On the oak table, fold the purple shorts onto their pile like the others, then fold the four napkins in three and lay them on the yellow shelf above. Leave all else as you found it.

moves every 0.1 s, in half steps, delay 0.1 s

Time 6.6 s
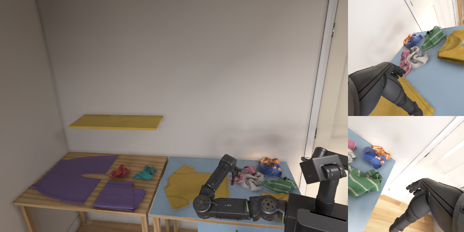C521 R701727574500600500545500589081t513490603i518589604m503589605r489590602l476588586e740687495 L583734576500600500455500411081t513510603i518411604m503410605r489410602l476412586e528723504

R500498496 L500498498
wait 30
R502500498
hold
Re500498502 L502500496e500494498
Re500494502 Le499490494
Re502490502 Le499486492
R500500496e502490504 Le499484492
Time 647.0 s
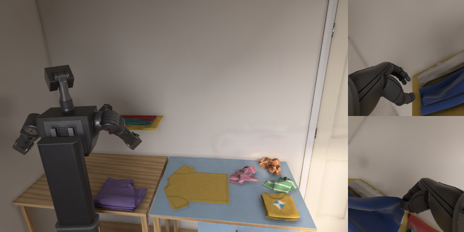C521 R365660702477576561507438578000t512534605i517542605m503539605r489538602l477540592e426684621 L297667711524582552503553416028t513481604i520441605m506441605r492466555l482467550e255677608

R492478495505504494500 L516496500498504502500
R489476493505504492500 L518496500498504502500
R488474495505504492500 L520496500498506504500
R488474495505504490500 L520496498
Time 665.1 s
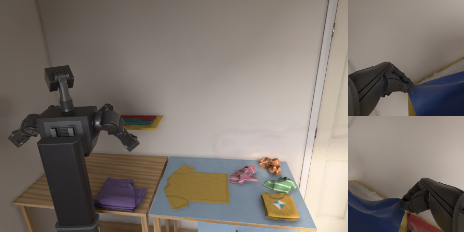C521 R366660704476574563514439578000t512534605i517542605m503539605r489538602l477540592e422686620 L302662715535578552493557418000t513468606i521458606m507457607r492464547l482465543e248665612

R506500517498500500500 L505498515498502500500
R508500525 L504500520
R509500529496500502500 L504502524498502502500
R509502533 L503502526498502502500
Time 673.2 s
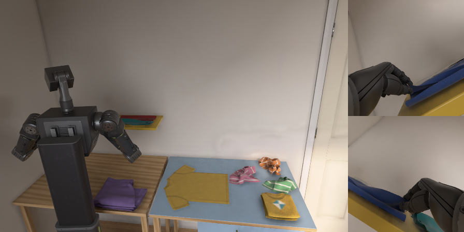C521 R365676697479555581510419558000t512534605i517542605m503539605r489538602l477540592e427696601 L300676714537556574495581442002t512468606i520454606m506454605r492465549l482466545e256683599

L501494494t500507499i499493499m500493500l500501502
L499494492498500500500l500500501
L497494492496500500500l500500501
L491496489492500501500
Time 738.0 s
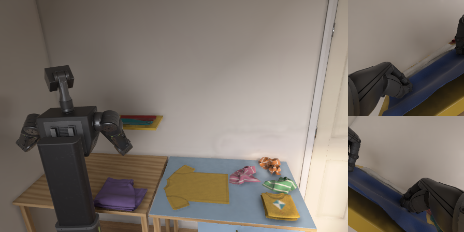C521 R353681708486576563513438577000t512538604i518544606m504541605r489538602l477540591e411690616 L313681715531584544485550415000t513464604i519459605m506463604r491464547l482465543e257675614

R503498508m500496498 L504500504
L504500504
hold
R502500500
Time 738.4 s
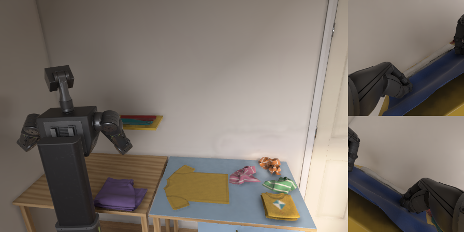C521 R354681710486576563513438577000t512538604i518543606m504541605r489538602l477540591e411690617 L313681716531584544485550415000t513464604i519459605m506463604r491464547l482465543e258675615

hold
hold
R502498498 L502500498
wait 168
R502494498 L502494498500500498500
R502488498500502500500 L502488498
R502478496 L502478498
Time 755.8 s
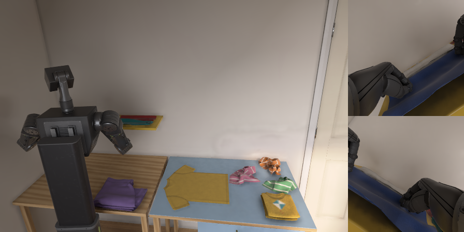C521 R354681710486576563513438577000t512538604i518543606m504541605r489538602l477540591e411690617 L314680716532584544485550415000t513464604i519459605m506463604r491464547l482465543e258675615

R503470494 L502470496
R501464494 L501462494
R501460494 L501460492
R503458492t502511495r500504500l500502500 L503458492t500492497i500504498m499500498
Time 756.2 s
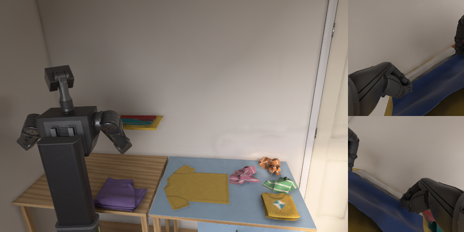C521 R354675710486576563514438577000t512538604i518543606m504541605r489538602l477540591e410689618 L313675716532584544485550415000t513464604i519459605m506463605r491464547l482465543e257673616

R505458490l500504500 L503458490r500501501l500500501e491480511
R507460489t502512495 L503460488
R509460487 L503460486t501487495i498506498m499504498
R512462483e509488513 L503462486
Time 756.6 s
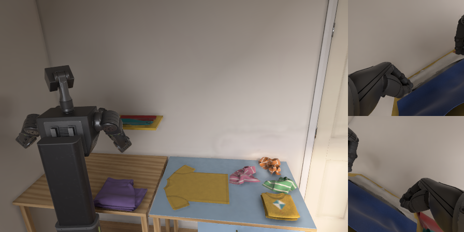C521 R354668708486576563514438577000t512538604i518543606m504541605r489542602l477543591e409687621 L313668714532584544485550415000t513464604i520460605m505461604r492465548l482465544e256670617

R512466483e509488511 L505464486r500499499l500500499
R512474485 L505472486m500504497
R509480489 L505480490
L503488492
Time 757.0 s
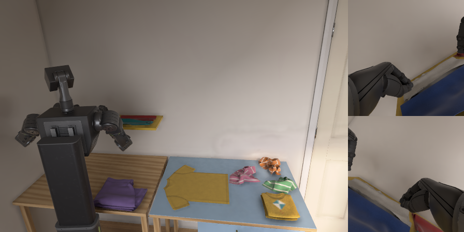C521 R356663706486576563514438577000t512538604i518543606m504541605r489542602l477544591e410686622 L314663713532584544486550415000t513462603i520459605m504461604r492464547l481465543e255668618

hold
hold
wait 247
R505498494i499491497m500497499r500501500 L503498494i498506498
R509498491t501498500i500504501m499509502r499512503l497510502 L503498490t500503501i501494502m501492502r500500501l501500501
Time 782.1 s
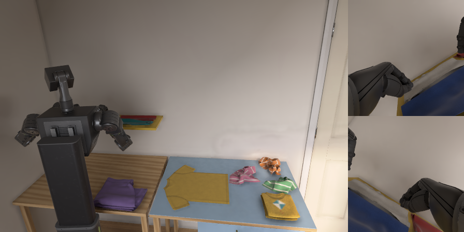C521 R356662706487576563514438577000t512538604i518543606m504541605r489542602l477544591e410686622 L314662712532584544485550415000t513462603i520459605m504461604r492464547l481465543e254668618

R514496483t500471504i501526503m499532504r499528504l495527501 L504496482502500500500t500529504i502473504m501467505r500502503l501501503
R518496478502498498500t500455500i499543499m499541501r498543500l500539495 L504496476504500500500t500544501i502458500m501458502r500501505l501503505
R523494474t500458497i499535498m501537497r501533497l503531493 L505494470t500542498i499465498m500462498r500501504l501502505
R525496472502500498500i498522495m501520496l504516494 L505494468504502498500i497477495m500478496l500501504
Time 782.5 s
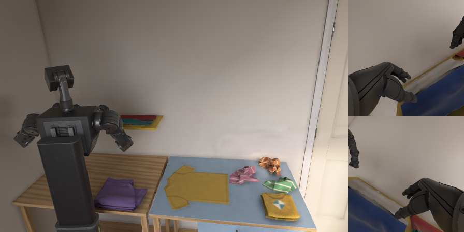C521 R357662704486576564513438577042t512514608i519567609m502569609r488570607l472570593e412686621 L314662710532584544485551415040t513486607i523434609m505432609r492465550l482467546e254668617

R525494470504500500500t500491498r502507498l502506497 L505496468504502498500i498490497m500490498r500500502
R525496470 L505496468506500499500
R525496472504500500500t500499500m500501500l500502499 L505496468r500500502
R525494472 L505494468504500500500
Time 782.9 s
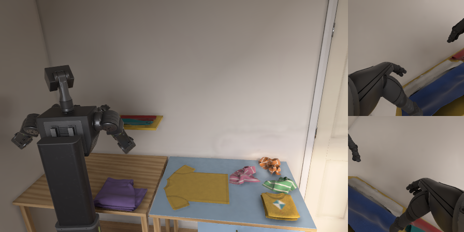C521 R362661698486575565513436576081t513490604i517589604m503589605r490589603l476587586e416688618 L314661704533582547486554417081t513510603i520411604m505411605r492465554l482468550e252669613

R525496472502500498500 L505496468504500500500
R525496470502500498500 L505494466504500498500r500501501
R523496470 L503496466504500498500
R523494470504500500500e510512479 L503494468504500498500
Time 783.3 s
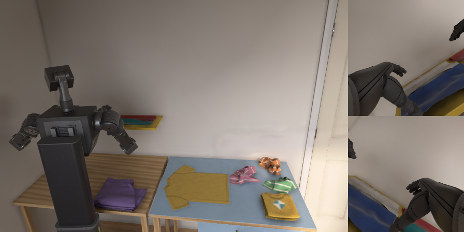C521 R366660694487574566512435575081t513490603i517589604m503590605r490590603l476588586e420690615 L315660699533580549486556418081t513510603i520411604m505410605r492466555l482468550e250670609

R523494472e503516474 L505496470504502500500
R520496476e501516474 L505496472504502500500
R518496480502502498500e502510480 L502496476504500500500
R514498485e503506488 L502498482
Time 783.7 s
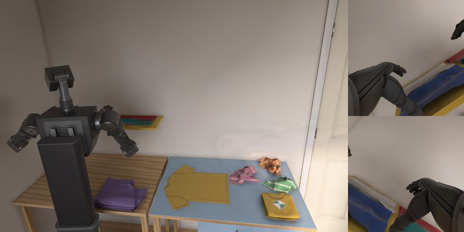C521 R370660690487573567512434574081t513490603i517589604m503590605r490590603l476588586e421692611 L315660694534579551486558420081t513510603i520411604m505410605r492466555l482468550e248671606

R509498491
hold
hold
L502498498
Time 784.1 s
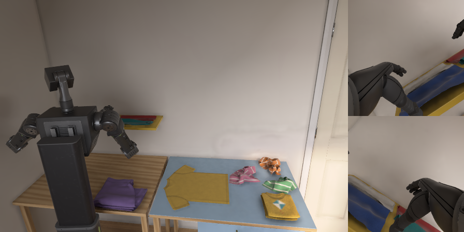C521 R371659688488572568512433573081t513490603i517589604m503590605r490590603l476588586e422693609 L315660693534579552486559420081t513510603i520411604m505410605r492466555l482468550e248671605

hold
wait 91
B499500500
B491501500
B479503500
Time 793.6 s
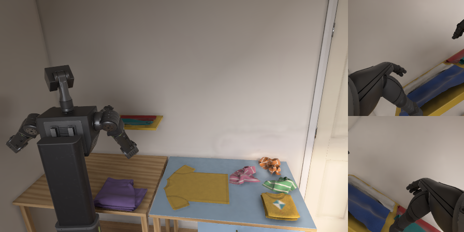C521 R371659688488572568512433573081t513490603i517589604m503590605r490590603l476588586e422693609 L315660693534579552486559420081t513510603i520411604m505410605r492466555l482468550e248671604

B467506500
B456507500
B447508500
B441509500
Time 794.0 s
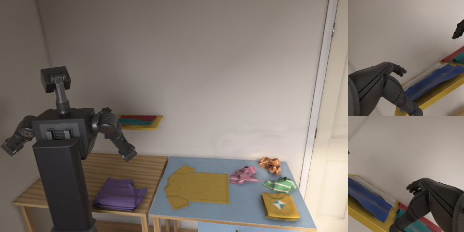C521 R369660676488572568512433574081t513490603i517589604m503590605r490590603l476588586e419693596 L314660680534579552486558420081t513510603i520411604m505410605r492466555l482468550e245671591

B438510500
B438510500
B441509500
B447508500
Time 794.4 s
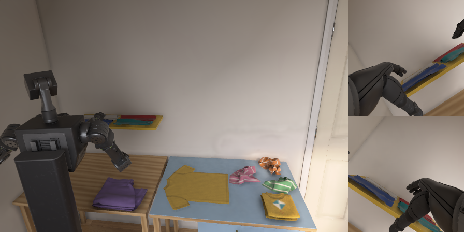C521 R364659648488572568512433573081t513490603i517589604m503590605r490590603l476588586e415693570 L309659653534579552486559420081t513510603i520411604m505410605r492466555l482468550e241671565

B455507500
B465506500
B477504500
B490501500
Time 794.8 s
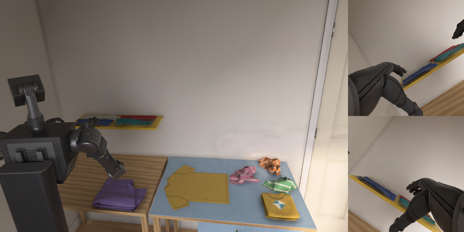C521 R361659628488572568512433573081t513490603i517589604m503590605r490590603l476588586e411693550 L305659632534578552486559420081t513510603i520411604m505410605r492466555l482468550e238671545

hold
hold
hold
hold
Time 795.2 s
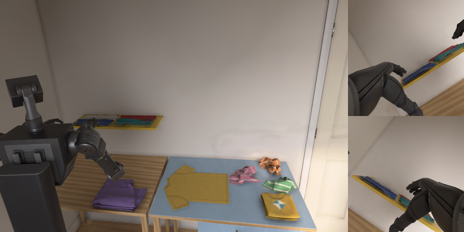C521 R361659626488572568512433573081t513490603i517589604m503590605r490590603l476588586e411693548 L305659631534579552486559420081t513510603i520411604m505410605r492466555l482468550e238671543

hold
hold
hold
hold
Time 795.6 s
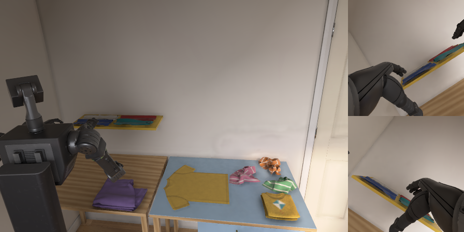C521 R360659626488572568512433573081t513490603i517589604m503590605r490590603l476588586e411693547 L305659630534579552486559420081t513510603i520411604m505410605r492466555l482468550e237671543

hold
hold
hold
hold
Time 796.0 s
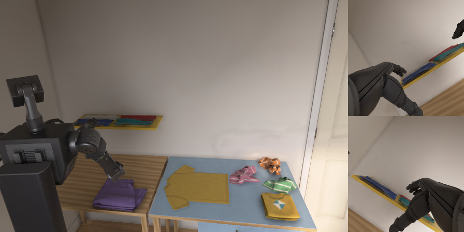C521 R361659627488572568512433573081t513490603i517589604m503590605r490590603l476588586e411693548 L305660631534579552486558420081t513510603i520411604m505410605r492466555l482468550e237671543

hold
hold
hold
hold
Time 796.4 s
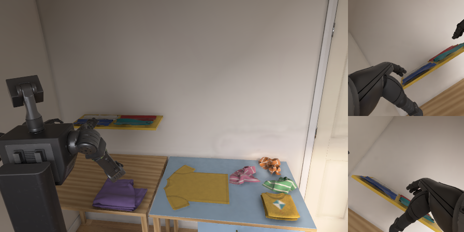C521 R361659626488572568512433573081t513490603i517589604m503590605r490590603l476588586e411693548 L305659631534579552486559420081t513510603i520411604m505410605r492466555l482468550e237671543

hold
hold
hold
hold
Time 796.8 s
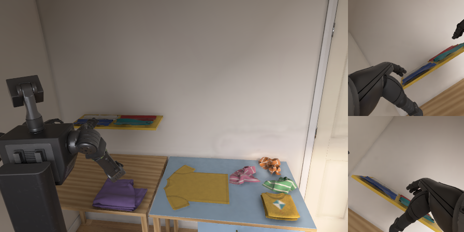C521 R361659626488572568512433573081t513490603i517589604m503590605r490590603l476588586e411693548 L305659631534579552486559420081t513510603i520411604m505410605r492466555l482468550e237671543

hold
hold
hold
hold
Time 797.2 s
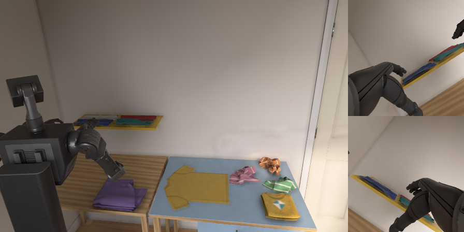C521 R361659627488572568512433573081t513490603i517589604m503590605r490590603l476588586e411693548 L305660631534579552486559420081t513510603i520411604m505410605r492466555l482468550e237671543

done
